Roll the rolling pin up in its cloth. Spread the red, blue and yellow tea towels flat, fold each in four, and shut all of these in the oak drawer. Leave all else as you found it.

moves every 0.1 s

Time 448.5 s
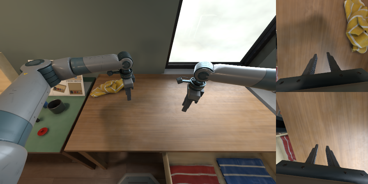C545 R570630345500600500535500594034e641552300 L482628370500600503475497597042e404559336 E500545

L495491557505510501500
L495490558505510500500e519493506
L495490558505510500500e521492506
L495491557505510500500e525493507
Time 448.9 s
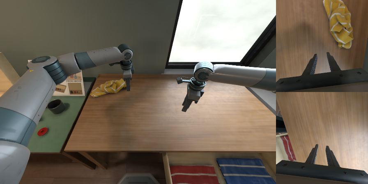C545 R570630345500600500535500594034e641552300 L481626390500600507487493599042e410557338 E500545

L495492555505510501500e528495507
L496492552505509501500e531497507
L497492544505508501500e527496505
L497493534504506500500
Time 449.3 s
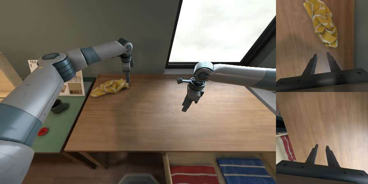C545 R570630345500600500535500594034e641552299 L480623408500599511499489599042e419555340 E500545

L497496519
hold
L499498502
hold
